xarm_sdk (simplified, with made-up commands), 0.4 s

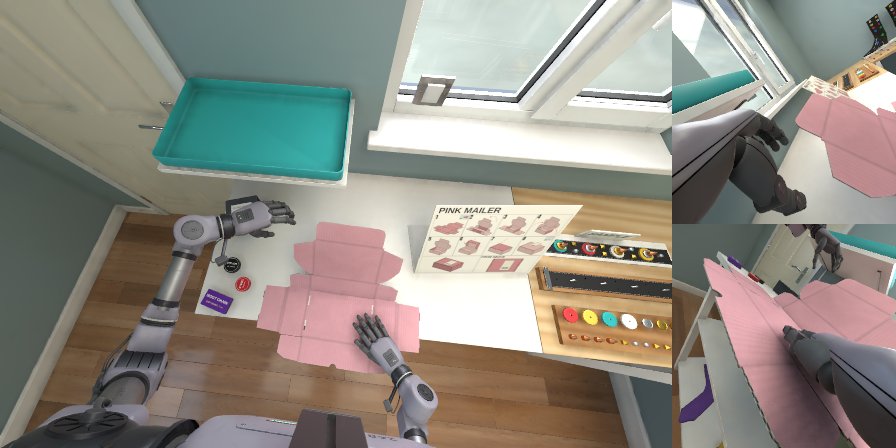R 137 -127 739, 23 20 -95, 71 63 30, 29, tips 55 104 74, 30 143 97, 5 154 102, -20 145 98, -44 122 85. L 433 197 1005, 22 -41 -88, -47 75 -46, 67, tips 15 -6 125, 24 -88 126, 5 -88 126, -14 -88 122, -37 -88 109. Base. Head 7 69. Camera 216 7 1644, 36 4 -93, 12 -99 0
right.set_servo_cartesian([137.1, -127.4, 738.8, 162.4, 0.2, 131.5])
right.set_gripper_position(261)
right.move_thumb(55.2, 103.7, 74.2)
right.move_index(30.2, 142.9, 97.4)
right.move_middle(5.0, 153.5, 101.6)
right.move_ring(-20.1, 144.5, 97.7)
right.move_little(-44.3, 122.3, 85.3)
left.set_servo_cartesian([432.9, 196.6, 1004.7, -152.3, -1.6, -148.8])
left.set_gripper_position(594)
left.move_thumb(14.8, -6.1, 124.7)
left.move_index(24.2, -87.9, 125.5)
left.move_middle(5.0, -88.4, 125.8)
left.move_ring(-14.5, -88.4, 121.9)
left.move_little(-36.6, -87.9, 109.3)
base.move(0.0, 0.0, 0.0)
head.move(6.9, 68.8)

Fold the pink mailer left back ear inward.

right.set_servo_cartesian([132.6, -128.3, 730.7, 165.0, -0.2, 131.5])
right.set_gripper_position(126)
right.move_thumb(54.6, 104.0, 74.4)
right.move_index(30.3, 139.9, 100.4)
right.move_middle(5.0, 137.4, 116.4)
right.move_ring(-20.1, 142.4, 100.1)
right.move_little(-44.4, 122.5, 85.2)
left.set_servo_cartesian([387.4, 236.2, 930.3, -163.2, -8.1, -141.1])
left.set_gripper_position(614)
left.move_thumb(14.9, -5.1, 124.7)
left.move_index(23.9, -88.5, 125.5)
left.move_middle(5.0, -89.0, 125.8)
left.move_ring(-14.2, -89.8, 121.9)
left.move_little(-36.9, -88.1, 109.2)
base.move(0.0, 0.1, 0.0)
